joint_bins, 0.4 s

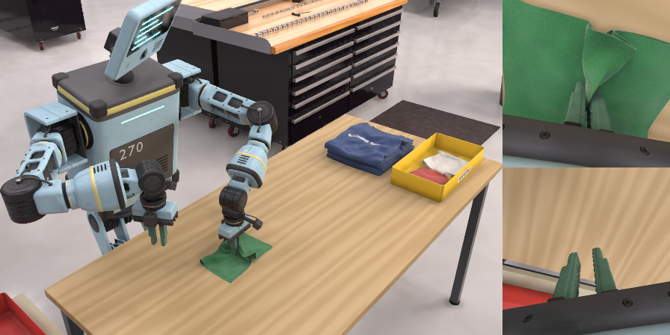R joints 102 47 -87 108 -88 93 -59, 437 -224 241, -1 0 -100, 86 51 -1, 18. L joints 96 16 -119 89 -95 60 80, 435 73 19, 0 0 -100, 8 -100 0, 5. Torso joints 504. Base. Camera 1406 -871 1138, -59 63 -51, 74 68 -2

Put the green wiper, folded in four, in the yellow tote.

128 128 128 128 128 128 128 42 134 131 130 135 129 131 130 13 128 128 128 128
